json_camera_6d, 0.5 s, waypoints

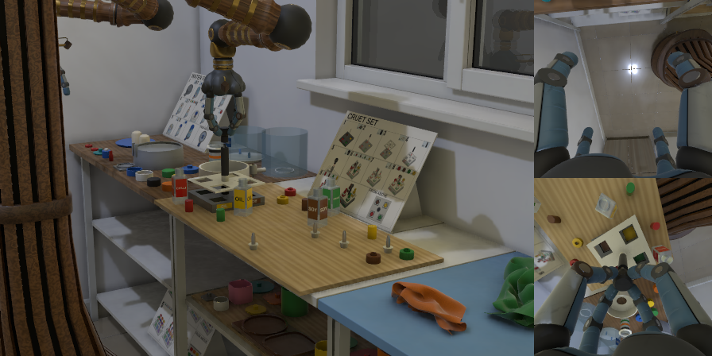R -127 -145 2388, 0 97 25, -77 -16 62, 30, tips 0 -26 178, 25 0 178, 0 24 178, -25 0 177. L -771 -300 2699, 0 97 25, 94 9 -32, 195, tips 0 110 179, 110 0 179, 0 -110 179, -110 0 179. Base. Camera 698, 0 -97 -25
{"right": {"position": [-0.127, -0.145, 2.388], "rotation": [-0.640, 0.197, -0.743, -0.769, -0.159, 0.620], "gripper": 0.030, "thumb": [0.000, -0.026, 0.178], "index": [0.025, 0.000, 0.178], "middle": [0.000, 0.024, 0.178], "ring": [-0.025, 0.000, 0.177]}, "left": {"position": [-0.771, -0.300, 2.699], "rotation": [0.328, -0.240, 0.914, 0.945, 0.085, -0.317], "gripper": 0.195, "thumb": [0.000, 0.110, 0.179], "index": [0.110, 0.000, 0.179], "middle": [0.000, -0.110, 0.179], "ring": [-0.110, 0.000, 0.179]}, "base": [0.000, 0.000, 0.000]}

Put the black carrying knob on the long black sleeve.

{"right": {"position": [-0.127, -0.137, 2.390], "rotation": [-0.641, 0.198, -0.741, -0.767, -0.160, 0.621], "gripper": 0.015, "thumb": [0.000, -0.017, 0.173], "index": [0.012, 0.000, 0.171], "middle": [0.000, 0.011, 0.172], "ring": [-0.011, 0.000, 0.171]}, "left": {"position": [-0.771, -0.300, 2.699], "rotation": [0.328, -0.240, 0.914, 0.945, 0.085, -0.317], "gripper": 0.195, "thumb": [0.000, 0.110, 0.179], "index": [0.110, 0.000, 0.179], "middle": [0.000, -0.110, 0.179], "ring": [-0.110, 0.000, 0.179]}, "base": [0.000, 0.000, 0.000]}
